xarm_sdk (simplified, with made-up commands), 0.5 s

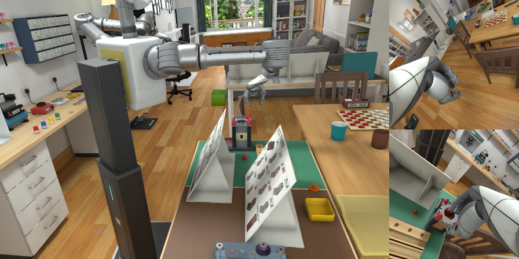R 576 -243 273, 3 -3 -100, -60 80 -4, 37, tips 14 24 134, 26 77 135, 7 77 135, -11 43 71. L 500 398 488, 0 0 -100, -100 10 0, 12, tips 16 -37 134, 26 -65 136, 7 -65 135, -11 -44 71. Base. Camera -540 -1134 769, 57 72 -40, 76 -65 -8
right.set_servo_cartesian([575.7, -243.3, 272.6, -177.8, 0.4, -142.7])
right.set_gripper_position(302)
right.move_thumb(14.3, 24.1, 133.6)
right.move_index(25.7, 77.1, 135.4)
right.move_middle(6.6, 77.2, 135.1)
right.move_ring(-10.6, 43.3, 71.1)
left.set_servo_cartesian([500.3, 397.8, 488.2, -179.8, -0.1, -95.5])
left.set_gripper_position(100)
left.move_thumb(16.2, -36.5, 134.1)
left.move_index(25.9, -65.1, 135.5)
left.move_middle(7.0, -64.8, 135.3)
left.move_ring(-10.6, -43.6, 71.1)
base.move(0.0, 0.0, 0.0)

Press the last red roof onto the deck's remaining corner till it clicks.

right.set_servo_cartesian([520.5, -275.7, 197.8, -179.1, 0.3, -162.2])
right.set_gripper_position(301)
right.move_thumb(14.6, 23.9, 133.6)
right.move_index(25.6, 77.2, 135.4)
right.move_middle(7.3, 77.2, 135.0)
right.move_ring(-10.6, 43.3, 71.2)
left.set_servo_cartesian([498.7, 397.1, 489.0, -179.8, -0.1, -95.5])
left.set_gripper_position(101)
left.move_thumb(16.3, -36.5, 134.2)
left.move_middle(7.0, -64.4, 135.3)
left.move_ring(-10.6, -43.8, 70.8)
base.move(0.1, -0.1, 0.0)
